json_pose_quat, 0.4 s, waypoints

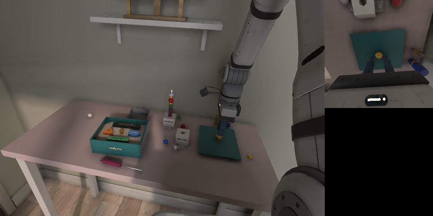R 540 -22 62, 0 1 -100, 99 -11 0, 27. Base. Camera -28 170 468, 86 5 -50, 8 -100 4
{"arm": {"position": [0.540, -0.022, 0.062], "rotation": [0.001, -0.747, -0.665, -0.004], "gripper": 0.027}, "base": [0.000, 0.000, 0.000]}

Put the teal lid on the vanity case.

{"arm": {"position": [0.541, -0.021, 0.056], "rotation": [-0.001, -0.747, -0.665, -0.003]}}
